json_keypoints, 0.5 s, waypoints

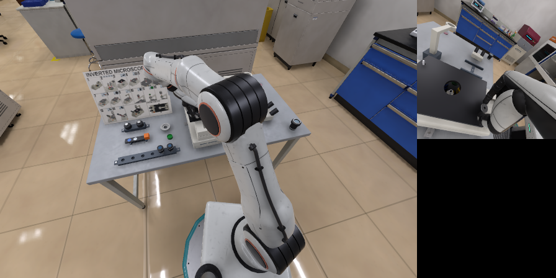R 566 267 890, 0 0 -100, 8 -100 0, 14, tips 22 41 176, 23 88 178, 9 64 98, -14 59 88, -31 58 80. Base. Camera 15 164 1434, 59 5 -80, 9 -100 0
{"arm": {"points": [566.0, 266.7, 1009.7, 565.1, 283.7, 889.8, 567.7, 249.9, 889.7], "thumb": [22.4, 40.6, 175.7], "index": [22.6, 87.9, 177.6], "middle": [9.5, 63.6, 98.3], "ring": [-13.6, 59.3, 87.9], "little": [-30.6, 58.0, 79.6]}, "base": [0.0, 0.0, 0.000]}

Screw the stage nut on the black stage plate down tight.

{"arm": {"points": [565.8, 266.7, 1009.7, 565.5, 277.0, 889.7, 567.0, 256.7, 889.7], "thumb": [5.1, 50.6, 176.0], "index": [39.8, 78.9, 178.0], "middle": [9.5, 63.5, 97.5], "ring": [-13.7, 59.3, 87.9], "little": [-30.2, 58.1, 79.7]}}
